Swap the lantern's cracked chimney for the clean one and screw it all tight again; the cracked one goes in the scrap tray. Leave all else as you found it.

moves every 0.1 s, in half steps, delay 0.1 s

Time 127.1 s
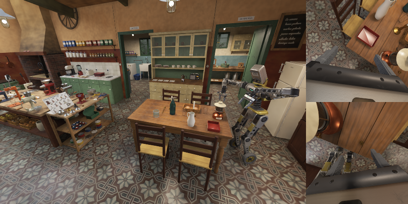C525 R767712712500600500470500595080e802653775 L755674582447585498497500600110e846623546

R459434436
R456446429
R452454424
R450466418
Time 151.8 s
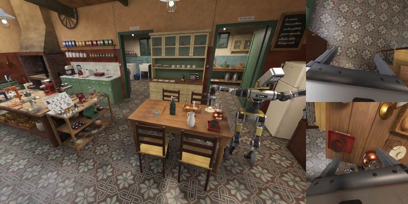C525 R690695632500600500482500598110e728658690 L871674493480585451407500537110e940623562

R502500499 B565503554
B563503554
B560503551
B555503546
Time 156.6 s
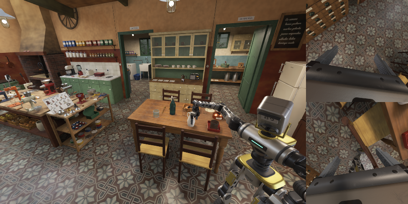C525 R602695540500600500568500573110e672658543 L598675311449585486474500597110e694622297

B556498458
B553498461
B549498463
B545498465
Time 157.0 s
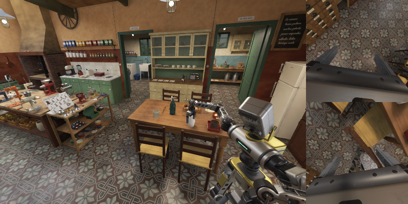C525 R594695544501600500577500564110e664658539 L562675318448585493486500599110e656622292

B542499468
R500500500 B539499471
B535499474
L502500499 B531500477
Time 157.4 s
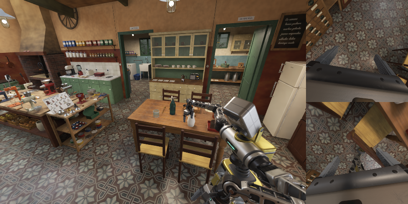C525 R589695549501600500582500557110e658658537 L537675327447585497495500600110e628622292

B526500480
B522500482
R500500500 L502498499 B519499486
B515500489
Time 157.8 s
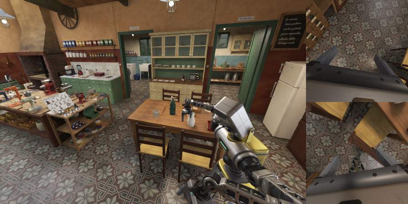C525 R587695551500600500585500552110e655658536 L522674332447585500500500600110e611623293

B510500493
B505500496
B503500498
B505500499
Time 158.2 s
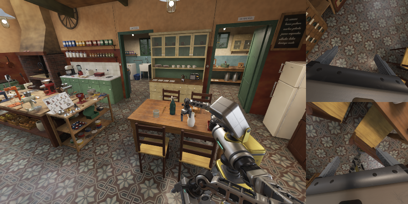C525 R586695552500600500586500551110e654658536 L518674334447585501502500600110e607623293

B511500499
R497500499 B519500498
B526500497
B533500497
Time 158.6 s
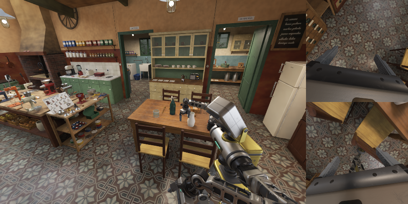C525 R579695553500600500586500550110e647658536 L510674335447585501503500600110e599623293

B539500496
B545500495
B550500494
B554499494
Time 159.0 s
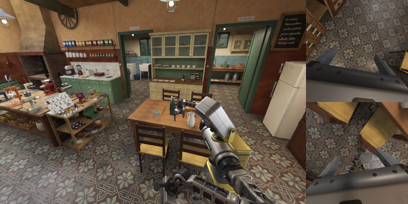C525 R562695554500600500587500549110e629658536 L490674337447585502504500600110e578623294

B558499494
B562500494
B566500493
B569499492
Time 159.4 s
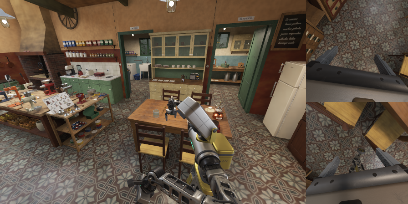C525 R538695556500600500588500547110e605658537 L461674341447585503506500600110e548623296

B570499492
B571500492
B571500492
B571500492
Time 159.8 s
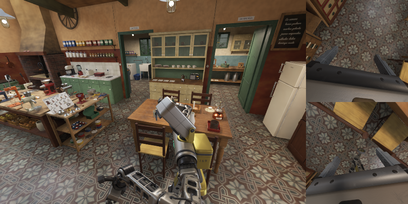C525 R510695559500600500589500545110e577658539 L428674346447585505508500600110e514623299

B571499493
B569499493
B567499493
B564500493
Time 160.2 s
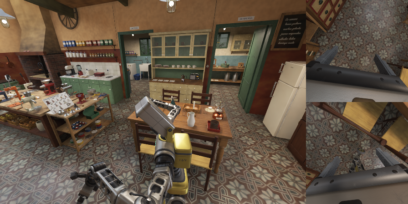C525 R483695563501600500590500543110e549658541 L396674352447585506511500599110e481623303

B560500493
B556500494
B552500495
B547500495
